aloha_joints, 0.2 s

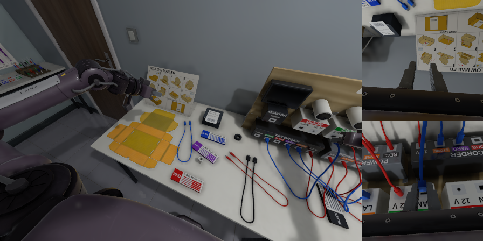R joints 73 64 -68 71 -53 -11 89, 683 -471 209, 64 0 -77, 1 100 0, 14. L joints 74 93 -65 119 -46 -6 101, 554 352 314, 76 -20 -62, 26 97 0, 25. Torso joints 747. Base. Head 24 46. Camera 129 32 658, 63 28 -72, 41 -91 0
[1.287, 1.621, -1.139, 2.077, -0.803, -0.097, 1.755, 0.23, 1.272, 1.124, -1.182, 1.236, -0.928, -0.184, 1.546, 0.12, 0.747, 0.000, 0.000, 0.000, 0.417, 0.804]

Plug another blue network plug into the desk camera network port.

[1.287, 1.621, -1.139, 2.077, -0.802, -0.097, 1.755, 0.23, 1.280, 1.102, -1.183, 1.205, -0.929, -0.184, 1.533, 0.00, 0.747, 0.000, 0.000, 0.000, 0.417, 0.804]
